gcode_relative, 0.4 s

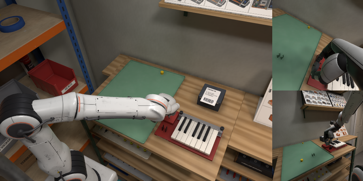R 472 -190 986, 3 17 -98, 100 -8 2, 19, tips 22 39 176, 22 94 178, 9 64 89, -14 60 80, -31 60 72. Base. Camera -86 -450 1801, 58 38 -71, 47 -88 -9

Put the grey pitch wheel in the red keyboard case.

G91 G1 X-4.8 Y-43.0 Z-22.4 A1.7 B-0.4 C-0.3 S3.7
